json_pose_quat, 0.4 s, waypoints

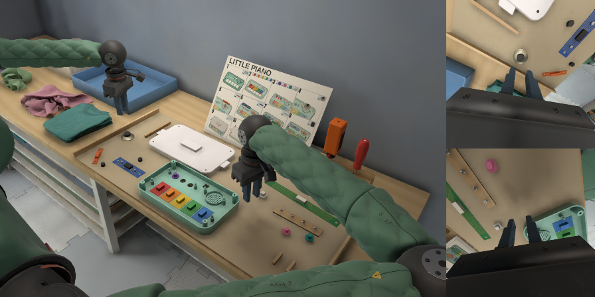R 647 -155 92, 0 0 -100, -98 20 0, 23. L 644 432 129, 0 0 -100, -93 -38 0, 22. Camera 33 -596 802, 60 54 -59, 67 -74 1
{"right": {"position": [0.647, -0.155, 0.092], "rotation": [0.003, -0.634, 0.773, 0.000], "gripper": 0.023}, "left": {"position": [0.644, 0.432, 0.129], "rotation": [0.000, -0.829, 0.559, 0.000], "gripper": 0.022}}

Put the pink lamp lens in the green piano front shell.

{"right": {"position": [0.663, -0.266, 0.080], "rotation": [0.002, -0.634, 0.773, -0.001]}, "left": {"rotation": [0.001, -0.829, 0.559, 0.000]}}
